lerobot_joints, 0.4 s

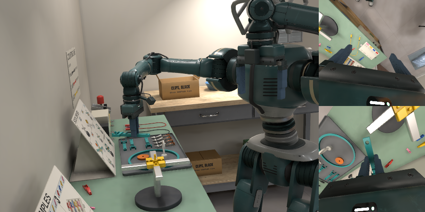R joints 103 62 -104 102 -85 86 -85, 456 -320 1053, 0 0 -100, 83 56 0, 15. L joints 131 46 -104 93 -61 105 -132, 433 238 1272, 0 0 -100, 0 100 0, 110. Torso joints 472. Base. Camera 1218 805 1476, -60 -76 -23, -77 63 -7
{"right_j1.pos": 102.8, "right_j2.pos": 61.8, "right_j3.pos": -103.9, "right_j4.pos": 101.8, "right_j5.pos": -84.8, "right_j6.pos": 86.3, "right_j7.pos": -84.9, "right_grip.pos": 13, "left_j1.pos": 131.4, "left_j2.pos": 46.0, "left_j3.pos": -104.1, "left_j4.pos": 93.2, "left_j5.pos": -60.7, "left_j6.pos": 104.6, "left_j7.pos": -132.5, "left_grip.pos": 100, "t1.pos": 472.0, "forward.pos": 0.0, "left.pos": 0.0, "turn_left.pos": 0.0}

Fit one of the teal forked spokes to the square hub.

{"right_j1.pos": 99.2, "right_j2.pos": 41.3, "right_j3.pos": -102.4, "right_j4.pos": 85.9, "right_j5.pos": -82.6, "right_j6.pos": 84.1, "right_j7.pos": -98.4, "right_grip.pos": 0, "left_j1.pos": 131.3, "left_j2.pos": 46.0, "left_j3.pos": -104.1, "left_j4.pos": 93.3, "left_j5.pos": -60.7, "left_j6.pos": 104.5, "left_j7.pos": -132.4, "left_grip.pos": 100, "t1.pos": 472.7, "forward.pos": 0.0, "left.pos": 0.0, "turn_left.pos": 0.0}
